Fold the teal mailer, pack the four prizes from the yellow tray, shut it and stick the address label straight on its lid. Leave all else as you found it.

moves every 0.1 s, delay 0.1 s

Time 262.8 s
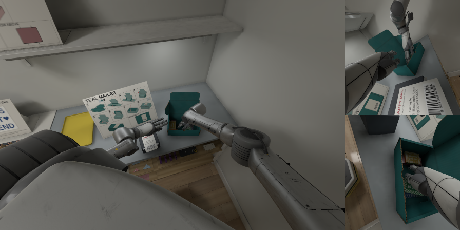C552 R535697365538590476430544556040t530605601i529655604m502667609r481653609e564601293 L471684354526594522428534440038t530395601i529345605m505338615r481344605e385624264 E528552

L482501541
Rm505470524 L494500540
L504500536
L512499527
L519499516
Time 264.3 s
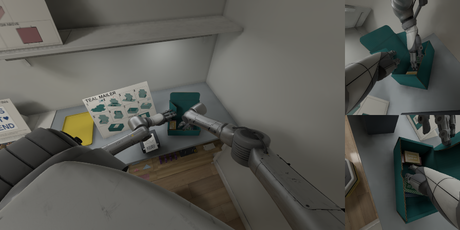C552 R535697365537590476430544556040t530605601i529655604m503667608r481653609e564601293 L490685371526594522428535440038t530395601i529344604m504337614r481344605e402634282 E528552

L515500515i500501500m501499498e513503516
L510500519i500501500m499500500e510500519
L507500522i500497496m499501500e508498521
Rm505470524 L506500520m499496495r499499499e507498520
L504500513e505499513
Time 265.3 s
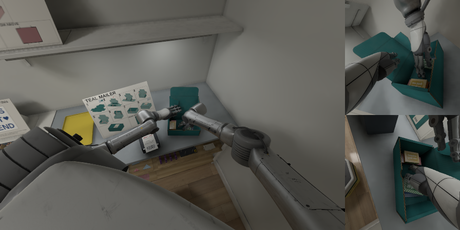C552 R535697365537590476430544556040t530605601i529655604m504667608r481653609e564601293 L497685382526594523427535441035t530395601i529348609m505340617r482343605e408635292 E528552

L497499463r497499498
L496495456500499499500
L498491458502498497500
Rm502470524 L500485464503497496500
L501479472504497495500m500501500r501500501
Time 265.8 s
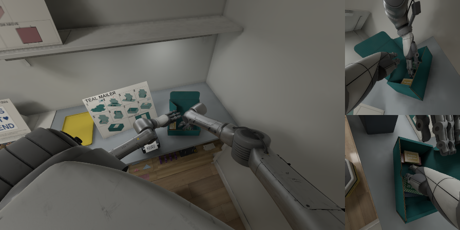C552 R535697365537590476430544556040t530605601i529655604m504667608r481653609e564601293 L496682363529592525429538440036t530395601i528348609m505338614r479342604e405638270 E528552

L503473485506496493500m500497496r502501502
Rm506470524 L505471495506495493500m500496495
L504480500504497496500r501500500
Lr500501500
Rm507471524
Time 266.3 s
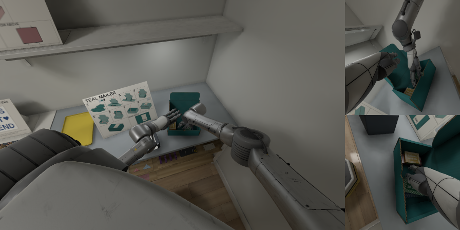C552 R535697365537590476430544556040t530605601i529655604m502667609r481653609e564601293 L497669358535587535437549440036t530395601i528348609m505338615r481343605e408640260 E528552

Rm507471524
L502498502500499499500r500499500
L510486514501498498500
L518473527502497497500
L516465534502497498500
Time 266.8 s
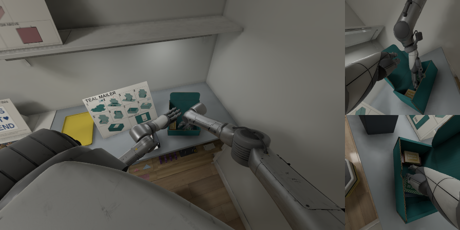C552 R535697365537590476430544556040t530605601i529655604m503667609r481653609e564601293 L500665362536586536439551439036t530395601i528348609m505338615r481343605e413642264 E528552

Rm508470524 L509465534501498499500
L503471533
Rm506470524 L501479533e503496535
L500491530
L500501526
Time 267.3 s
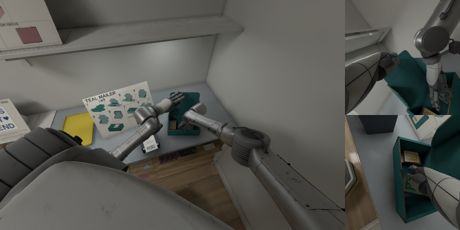C552 R535697365537590476430544557040t530605601i529655604m506667608r481653609e564601293 L503651378537585538442553438036t530395601i528348609m505338615r481343605e416642279 E528552

Rm504470524 L501507516
L501510507
L500511499
Rm502470524 L500509494
L501508489m500498497
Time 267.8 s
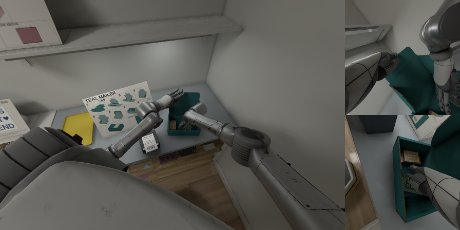C552 R535697365537590476430544557040t530605601i529655604m506667608r481653609e564601293 L503654385537584538442554439037t530395601i528348609m505335612r481343605e416641284 E528552

Rm503470524 L501509485m500499498
L501512482m500500498r500503503
L500515481m500504503r501503503
L500519482m500504503r501503502
Rm508471523 L500524484m500505504
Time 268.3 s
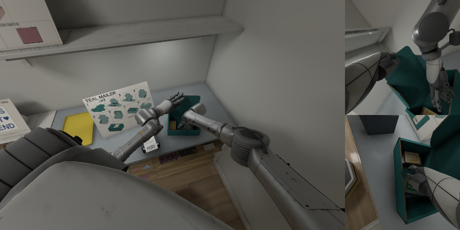C552 R534697365537590476430544556040t530605601i529655604m501666609r481653609e563601294 L503657377538583541443556440039t530395601i528348609m505331606r481341603e417643274 E528552

Rm509471523 L501529486m500505504
L501531488m500507506r500506508
Rr500499501 L500533491m500509510r499510513
Rm513472523r500503496 L500536495m499510513r498512516
Rm514472522 L501532501m499507509r498509512
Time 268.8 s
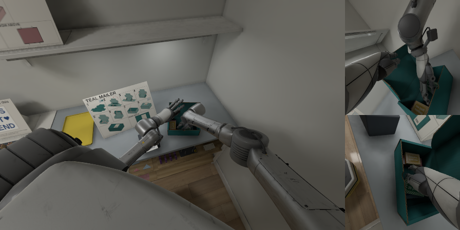C552 R534697365538590476430544557040t530605601i529655604m500666609r481652611e563601294 L503668370538583542443556441038t530395601i528348609m505333606r482341601e419644266 E528552

Rm511471523 L500527503i500496495m499505506r498504505
L500526506i500495493m499506508r499506508
L500523506i500493491m500507509r499508510
L499512492i500492489r500509511
L496498475i501496495m500504504r500508510
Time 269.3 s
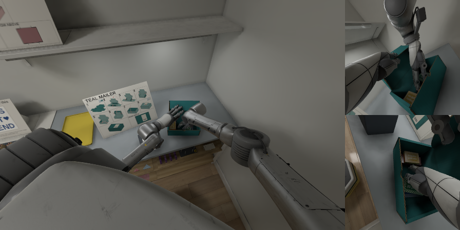C552 R535697365537590476430544557040t530605601i529655604m504667609r481653610e564601293 L503679371538583540442555440037t530395601i528348609m504336611r480340601e420645266 E528552

L492488466496500502500i500501500m500499499r500507507
L489484467495500504500i500501500m500497497r500508507
Rm506470524 L486482470494500505500i500501500r500509508
L485482474493500505500i501496494m500497498r500503503
L491488484495500503500r500494494
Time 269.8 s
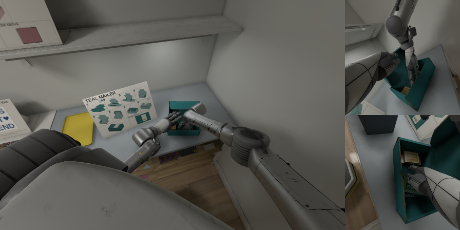C552 R535697365537590476431544557040t530605601i529655604m505667609r481653610e564601293 L498673356533587536440549437036t530395601i528350611m504336611r481351613e414642254 E528552

Lr500491491
L500500500i500496495
hold
L500500500i500501500
Li500497496
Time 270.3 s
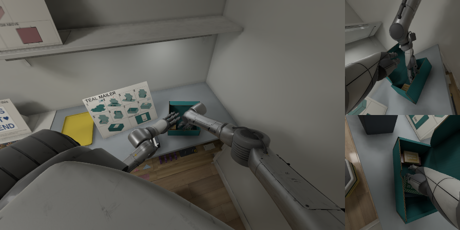C552 R535697365537590476431544557040t530605601i529655604m506667609r481653610e564601293 L496670351531590532439544435038t530395601i528348608m504334610r481344605e411641252 E528552

Rm506470524
L500500500
hold
hold
R485505480488494492500 L500500500i500501500
R487501482489495493500 Li501497496
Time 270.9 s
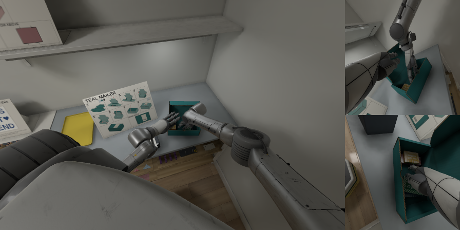C552 R535697365537590476430544557040t530605601i529655604m505667609r481653610e563601293 L496670351531590532439544435038t530395601i528348609m504334610r481344605e411641252 E528552

R490497484490496493500
R499495488m510475518
R506493491492499493500m510477515
R510489493494501495500m507482511
R512479490497502498500m504490506e525487504
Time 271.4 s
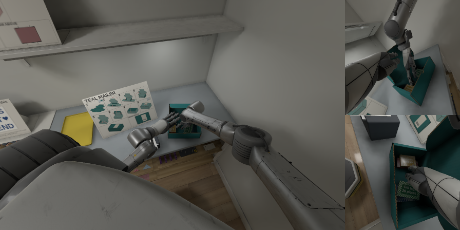C552 R533693362539588472430548553027t530605601i529655604m511641630r481653610e567598293 L496670350531590532439544435038t530395601i529348609m504334610r481344605e411640250 E528552

R513469486500503501500m496514491e547482501 Li500501500
R519466478503505504500m493521486 Li500497496
R523467471505506507500m493520485
R527473466507506510500m496511491
R529481463508506512500m498510490
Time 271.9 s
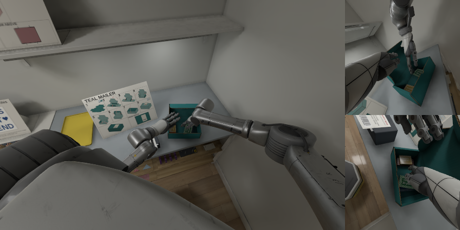C552 R540680354533591474432542560035t530605601i529655604m506656620r481653610e593592288 L495670350531590531439544435037t530395601i528349610m504334610r481344605e410640249 E528552

R532490460510507512500
R534497459511508513500
R536502459512507513500
R538505461512507513500
R539507464513507512500
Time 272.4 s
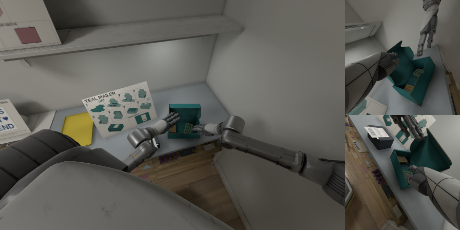C552 R558676333508599493434510575040t530605601i529655604m505666610r481653610e628601250 L495670350531590531439544435038t530395601i528348609m504334610r481344605e410640250 E528552

R537507468512506511500
R523504479508504507500
R508501492
hold
hold
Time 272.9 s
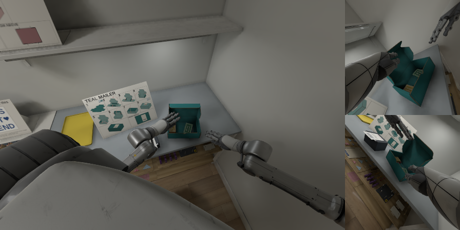C552 R569678324495600507440491580040t530605601i529655604m504666610r481653610e634605232 L495670351531590532438544435038t530395601i528348609m504334610r481344605e410640251 E528552

hold
hold
R500498498
R499498498
hold
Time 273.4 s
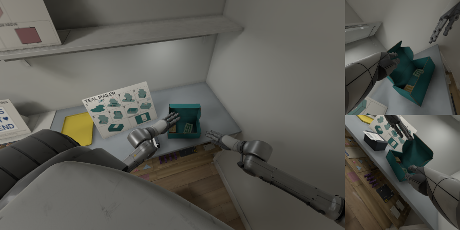C552 R569678324495600507440491580040t530605601i529655604m504666610r481653610e634604231 L495670351531590532438544435038t530395601i528348609m504334610r481344605e410640250 E528552

hold
hold
hold
Lt499503503i500499498m500501500
Lt494523520i500507507m501504504r501509509
Lt487559535i499520517m502521516r502548525
